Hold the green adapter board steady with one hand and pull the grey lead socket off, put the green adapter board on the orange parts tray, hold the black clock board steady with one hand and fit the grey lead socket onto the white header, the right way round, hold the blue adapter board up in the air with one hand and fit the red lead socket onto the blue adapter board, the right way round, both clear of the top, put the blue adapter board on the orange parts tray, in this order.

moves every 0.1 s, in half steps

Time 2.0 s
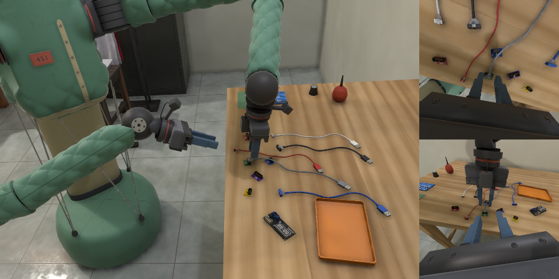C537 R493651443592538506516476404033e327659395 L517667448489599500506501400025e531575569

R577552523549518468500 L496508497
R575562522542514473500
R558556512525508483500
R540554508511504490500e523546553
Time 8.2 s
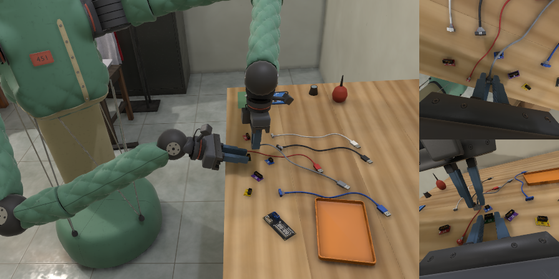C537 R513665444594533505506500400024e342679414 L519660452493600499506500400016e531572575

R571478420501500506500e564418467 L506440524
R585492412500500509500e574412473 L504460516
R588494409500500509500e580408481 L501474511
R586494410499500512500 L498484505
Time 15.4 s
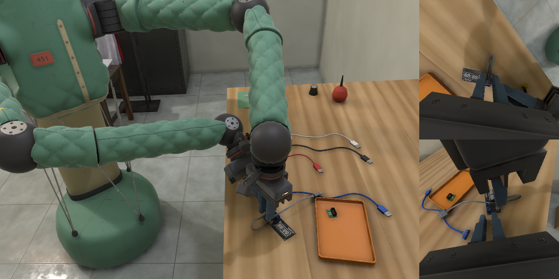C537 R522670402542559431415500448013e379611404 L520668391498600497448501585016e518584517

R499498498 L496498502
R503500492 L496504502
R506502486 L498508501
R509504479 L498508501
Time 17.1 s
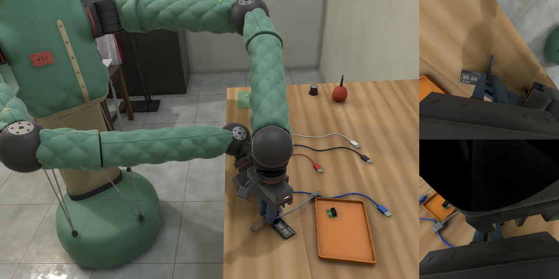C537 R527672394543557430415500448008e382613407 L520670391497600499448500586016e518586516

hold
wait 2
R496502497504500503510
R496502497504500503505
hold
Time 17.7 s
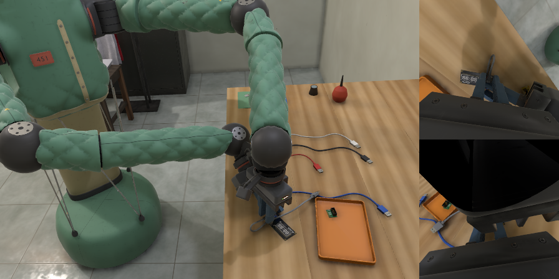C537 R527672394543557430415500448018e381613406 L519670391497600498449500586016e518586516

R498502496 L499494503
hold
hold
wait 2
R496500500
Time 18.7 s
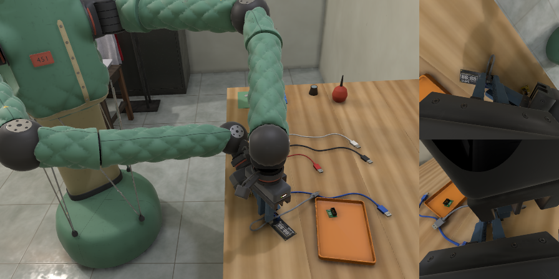C537 R525672396543556429415500448013e381610406 L519670391498600497448501586016e519585518

R481482533493500495500e513476507 L480492522
R483490527494500497500e514480509 L479496525
R489490517495500498500e515480510 L484496517
R492494511e512488510 L489496513
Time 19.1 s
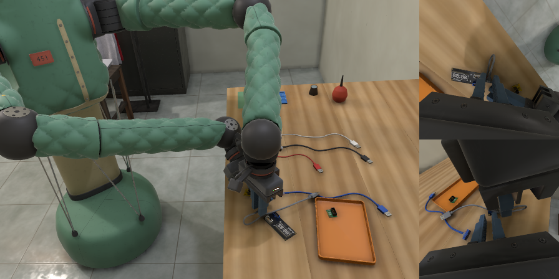C537 R522670403545550426415500448013e382602406 L515669396498600497448501586016e520584521

Re512502510
hold
hold
hold
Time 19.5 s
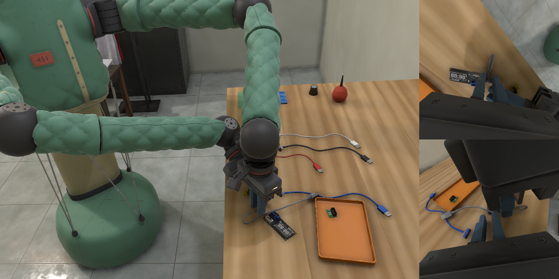C537 R522669403545550426415500448013e383601406 L515669397498600498448501586016e521584522

hold
hold
R496496500
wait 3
L497486499500498500500
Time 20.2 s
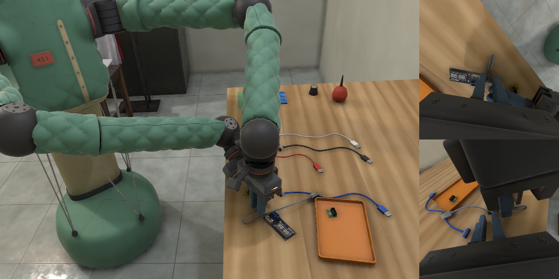C537 R522669403545550426415500448013e383601406 L515669397498600498448501586016e521584522

L499476498
L502470495500498500500
L505474493e490500476
L511482483
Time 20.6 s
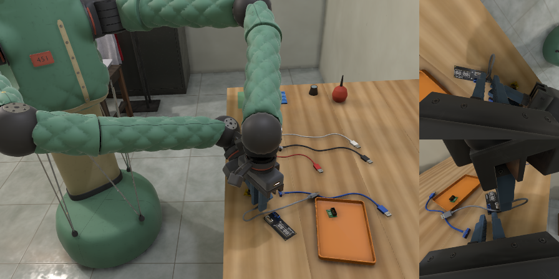C537 R522669403545550426415500448013e383601406 L516664396498600498447501585016e520582521

L517490476
L517498473
L518502475
L511512483
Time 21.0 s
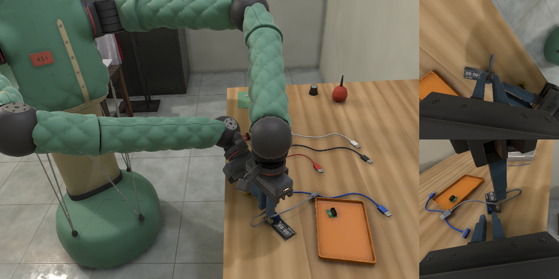C537 R522669403545550426415500448013e383601406 L520664390498600498447500585016e518583516

L504518491
L501520497
L500518500e490520481
L498512501
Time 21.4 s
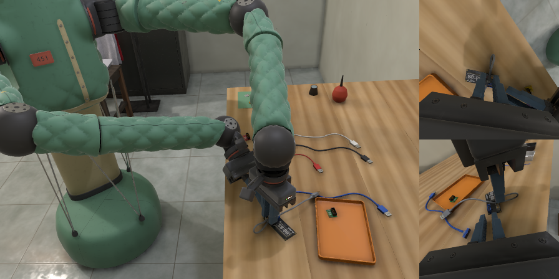C537 R522669403545550426415500448013e383600406 L521669389498600498447501585016e517586515

hold
hold
L496496502
hold
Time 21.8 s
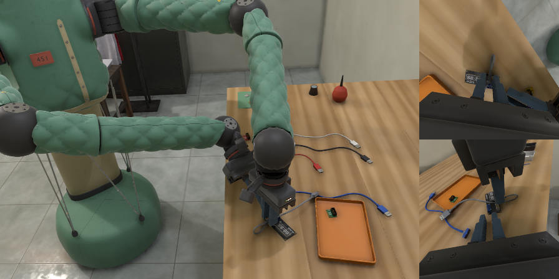C537 R521669403545550426415500448013e383600406 L521670389498600498447501585016e517586514

hold
hold
hold
L498496501
L502496495
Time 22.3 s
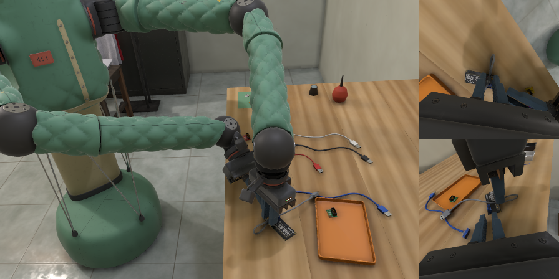C537 R522669403545550426415500448013e383600406 L521670389498600498447501585016e517586514

L505496488
L506496486
L505496488
L502498495
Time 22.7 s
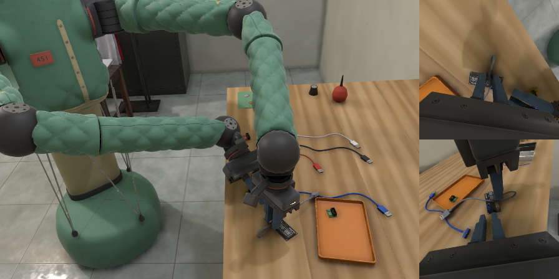C537 R522669403545550426415500448013e383601406 L523670386498600498447501585016e516587512

L497498504
L492498511
L487496518
L483496520
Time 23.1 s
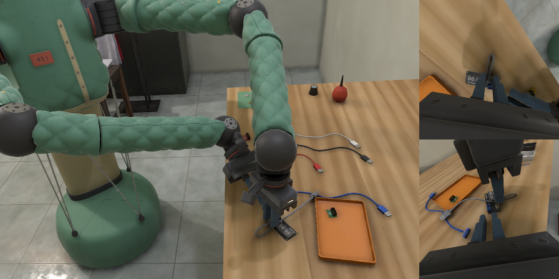C537 R522669403545550426415500448013e383600406 L522670388498600498447501585016e517587514

L485494519
L488494515
L492494511
L494496505
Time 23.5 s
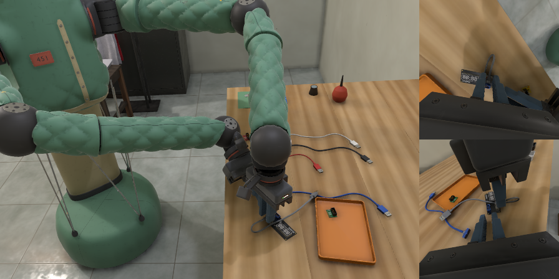C537 R521669403545550426415500448013e383601406 L520670391498600498447501585016e518586517

hold
hold
hold
R502498495
R504500486499498498500 Le491506482
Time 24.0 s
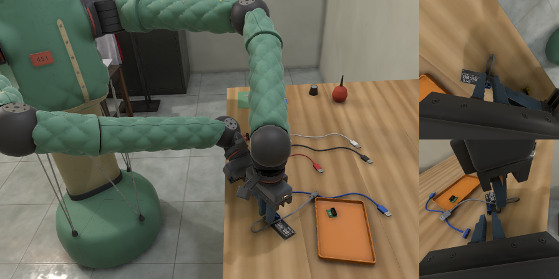C537 R522669403545550426415499448013e383601406 L520670391498600498447501585016e518586517

R509504479
R511506474500498500500
R514506475
R511504478
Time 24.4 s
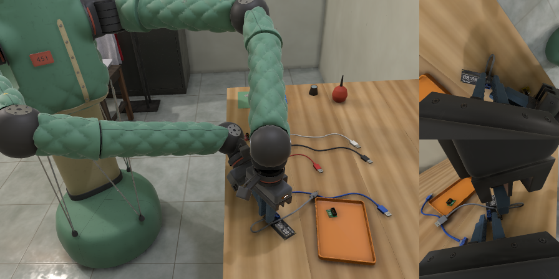C537 R525671398546550427415500447013e383602407 L520670391498600498447501585016e518585517

R508502485
R504500491
hold
R497496499
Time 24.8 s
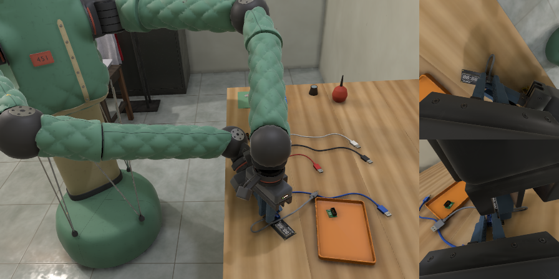C537 R526672395546550427415500447013e384603407 L520670391498600498447501585016e518585517

hold
hold
R498496501500500500487
hold
hold
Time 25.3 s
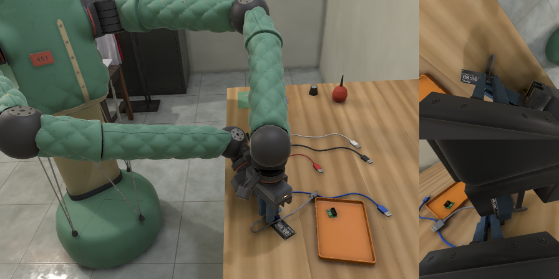C537 R526672395546550427415499447008e384603407 L520670391498600498447501585016e518585517

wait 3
L497496504
L497498504500502500500
hold
L496498502
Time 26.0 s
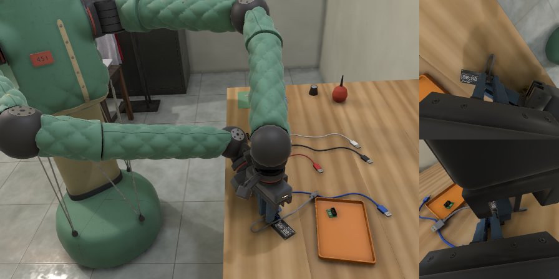C537 R526672395546550427415499447008e384603407 L520670391498600498448501585016e518585517

L496500502
L496502502
L498502501
L498502501
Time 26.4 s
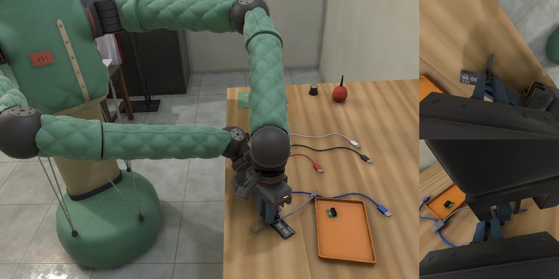C537 R526672395546550427415499447008e384603407 L520671391498600498448501585016e518586517

L496504502
L496504502
L496504502
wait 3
L496506502
L496510502
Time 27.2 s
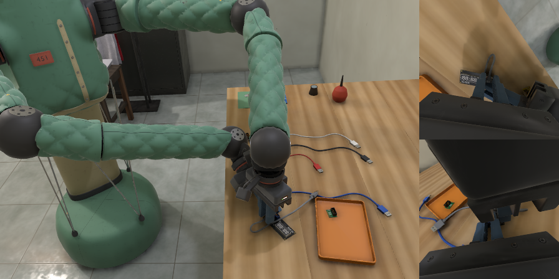C537 R526672395546550427415499447008e384604407 L520671391498600498448501585016e518586517

L496512502
L498512501500500500500
L498512501
L496512502
L496514502
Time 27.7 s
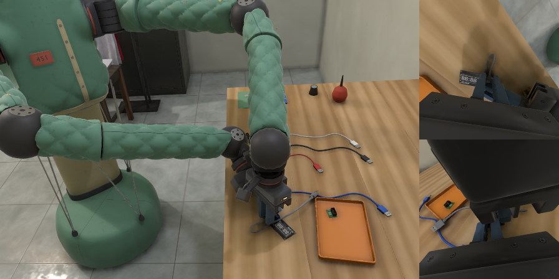C537 R526672395546550427415500447008e384604407 L520672391498600498448501585016e518587516

hold
L498514501
L496512502
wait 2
L496508502
L496502502
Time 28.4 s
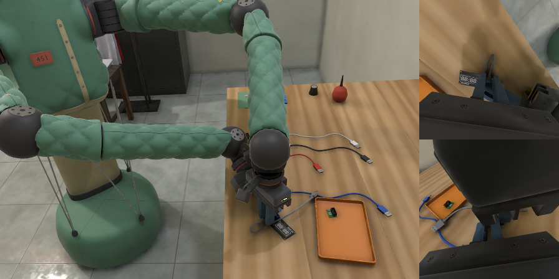C537 R526672395546550427415500447008e384604407 L520672391498600497448501585016e518587516

L498496501499500503500
L498492501497500504500
L496492502497500504500
L496492502
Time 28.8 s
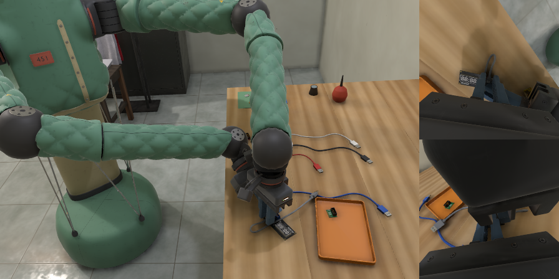C537 R526672395546550426415499447008e384603407 L520672391496600496448501585016e519588518

L496492502
hold
R498498501502500499510 L498494501500500500510
R498498501502500499505 L498494501500500500508
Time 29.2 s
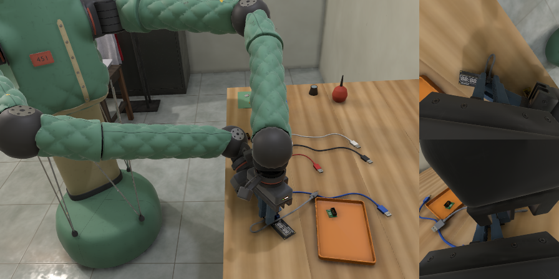C537 R526672395546550427415500447008e384603407 L520672391496600496448501585022e519587518

hold
hold
hold
hold
R495496503
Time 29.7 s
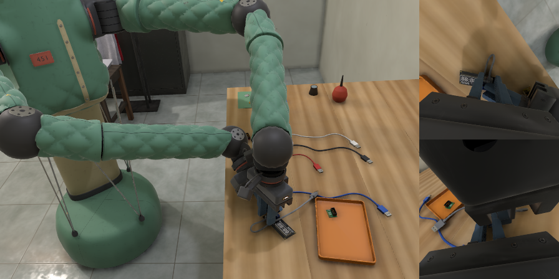C537 R526672395546551427415500447013e384603407 L520672391496600496448501585024e519587518

R489492510
R483486523500498500500 L498494501
R471468540501490502500e484482486 L498482501
R463450554505478504500e467464472 L497464504e493496488
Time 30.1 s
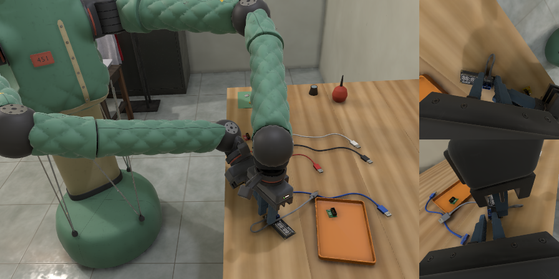C537 R522668401549551429418499443013e381601405 L520670391496600496448501585024e519587518

R451442553507458510500e439452453 L498436514e498480496
R445446549511442512500e415450441 L503418532e507472517
R437466544511434512500e403462440 L510438571501504497500e523484556
R437484544509432509500e404472446 L519468610503508496500e533494584
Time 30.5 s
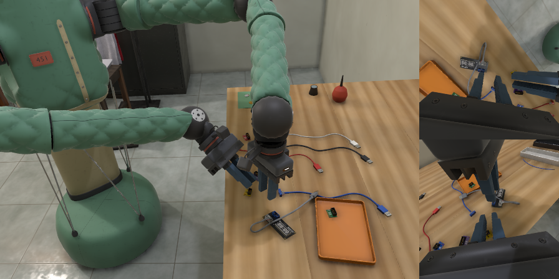C537 R511660411568560457448498415013e364588393 L521657402497600496450502586024e522580527

R438496541507430505500e408476453 L528492630504510498500e535500606
R440498541505428502500e418468464 L528500632504510498500e531506606
R437498540505428497500e430456474 L526502631504510498500e524506602
R435498541503430494500e449432488 L523502630504510498500
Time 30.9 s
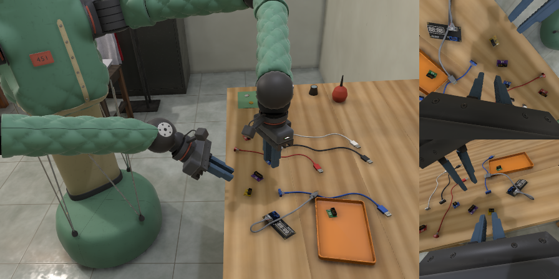C537 R500660419579561492490500400013e345580384 L527657426499600498455501589024e529578553

R432496542503432489500e473410505 L520508620504510498500
R428496544503434485500 L519522605504508498500
R431498541503444485500 L512540570
R440498536505458488500 L505550536
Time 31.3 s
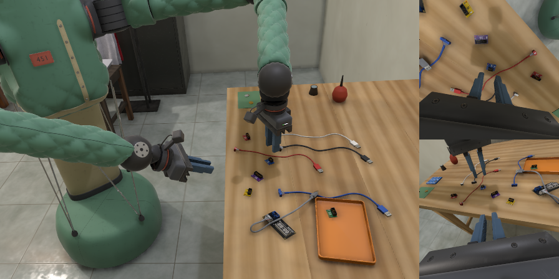C537 R485659429579553532537500407013e337564384 L531663448500600499460501592024e532581572

R455498526503474494500e511464512 L499544512
R470500516502486495500e510488506 L499528503
R484498508501494497500e514496506 L496510500
R494498505e520498508
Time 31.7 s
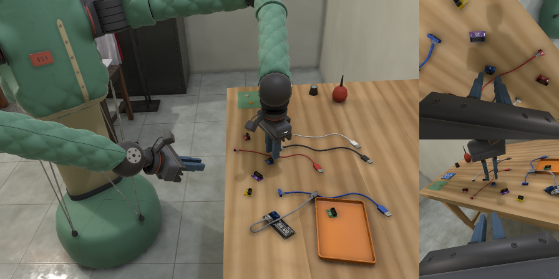C537 R480660431577550540546500411013e335560385 L531669449500600500460500592024e532584573

Re520496508 L498494501
Re519500506
hold
hold
hold
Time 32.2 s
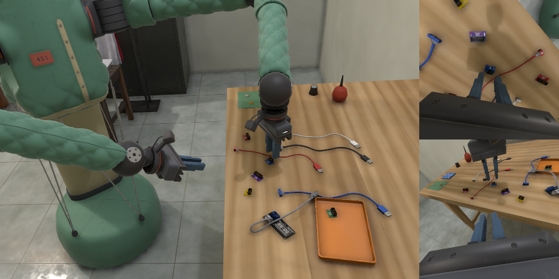C537 R480660432577550540546500411013e335560385 L531669449500600500460500592024e532584573

hold
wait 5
L496502502
L496508502
L498514501
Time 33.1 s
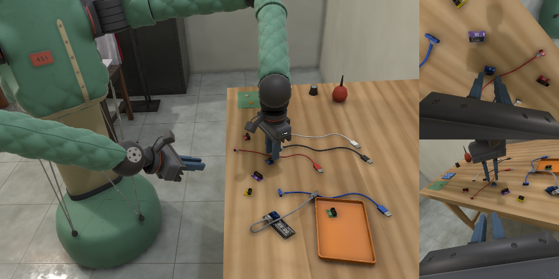C537 R480660432577550540546500411013e336560385 L531671449500600500460500592024e532584573

L497516499
L497514499
L497508499
hold
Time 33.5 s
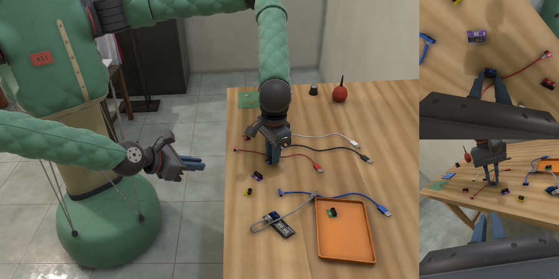C537 R480660432577550540546500411013e336560385 L531674448500600500460500592024e532586572

hold
hold
R496496502500500500527 L496496502500500500476
hold
hold
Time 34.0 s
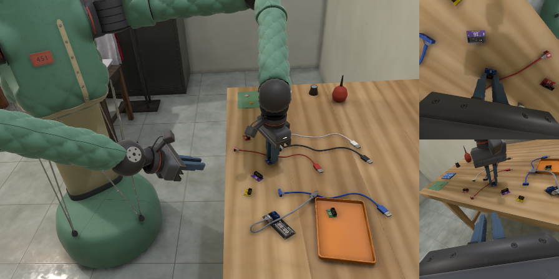C537 R480659432577550540546500411013e336560385 L531674449500600500460500592014e532586572

R498498501 L498496501
hold
hold
L498488501
